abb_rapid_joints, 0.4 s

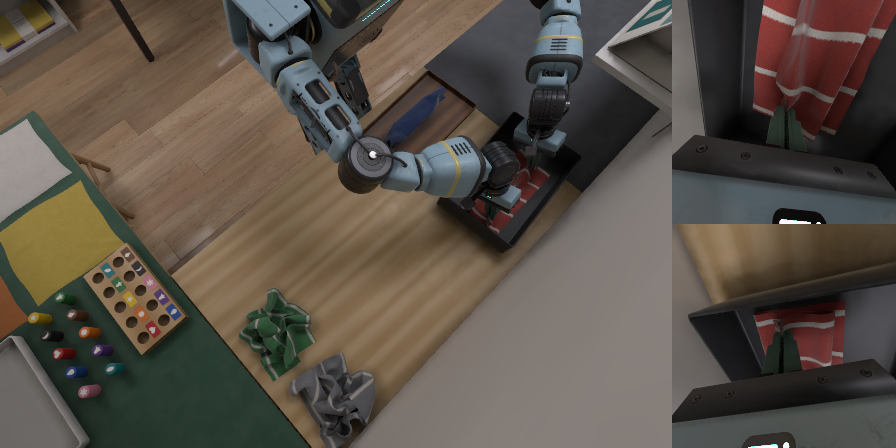R joints 103 13 -95 71 -116 68 -30, 632 -53 33, 34 2 -94, -94 -6 -34, 2. L joints 104 28 -97 84 64 -68 -24, 617 149 33, 33 1 -94, -94 -6 -33, 2. Torso joints 427. Base. Camera 607 -602 1004, -23 23 -94, 70 71 0
T_ROB_R: MoveAbsJ [103.1,13.5,-95.4,71.2,-115.5,68.2,-29.6], vmax, fine, tool0;
T_ROB_R: g_MoveTo 2.5;
T_ROB_L: MoveAbsJ [103.8,27.9,-96.5,83.6,63.7,-68.3,-24.2], vmax, fine, tool0;
T_ROB_L: g_MoveTo 2.3;
Set_torso [426.5];
Set_base [0.0,0.0,0.0];

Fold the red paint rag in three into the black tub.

T_ROB_R: MoveAbsJ [103.1,11.1,-94.6,65.3,-112.8,68.5,-34.1], vmax, fine, tool0;
T_ROB_R: g_MoveTo 33.8;
T_ROB_L: MoveAbsJ [103.7,26.1,-95.5,78.5,66.7,-68.3,-28.4], vmax, fine, tool0;
T_ROB_L: g_MoveTo 32.3;
Set_base [0.0,-0.1,0.0];
